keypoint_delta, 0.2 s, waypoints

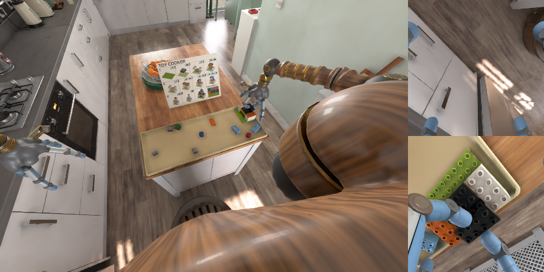R 323 696 665, -11 99 -5, 92 12 38, 25, tips 0 -22 163, 121 0 175, 0 23 163, -121 0 174. L -683 603 216, 0 100 0, 91 0 42, 195, tips 0 110 179, 110 0 179, 0 -110 179, -110 0 179. Camera 766, 0 85 52, 100 0 0

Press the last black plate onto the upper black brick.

R500499499512502506485498495t500503498i500500500m500496497r500500500 L500500500500500500500500500
